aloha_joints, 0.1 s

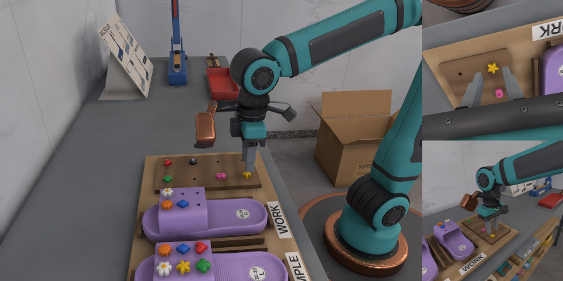R joints -3 -13 121 0 71 11, 507 27 74, 0 0 -100, 14 99 0, 34. Camera 742 639 512, -20 -84 -50, -97 23 0
[-0.059, -0.226, 2.120, 0.004, 1.246, 0.199, 0.31]

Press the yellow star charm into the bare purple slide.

[-0.061, -0.225, 2.120, 0.000, 1.247, 0.201, 0.31]
